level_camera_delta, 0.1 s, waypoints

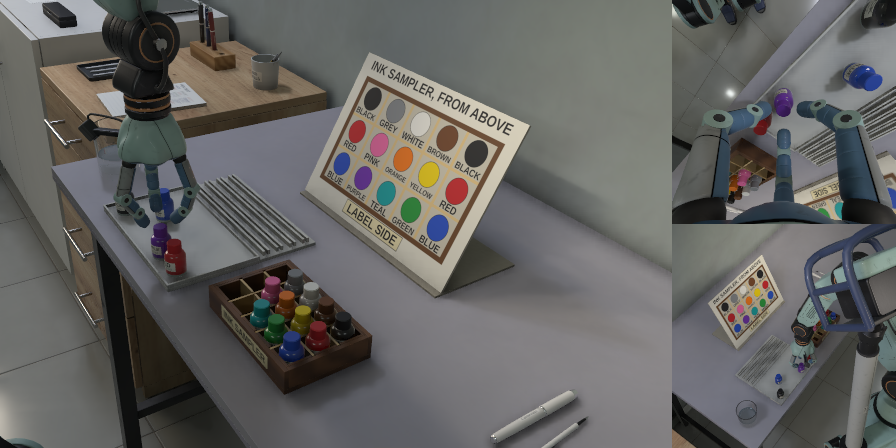R -231 512 889, 1 100 -1, 65 0 76, 35, tips 0 -25 147, 22 13 147, -22 12 147. Base. Camera 1343, 2 51 86, 100 -4 0

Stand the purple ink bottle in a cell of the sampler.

R500500500500500501501t500500500i501501500m499500500 B499500500
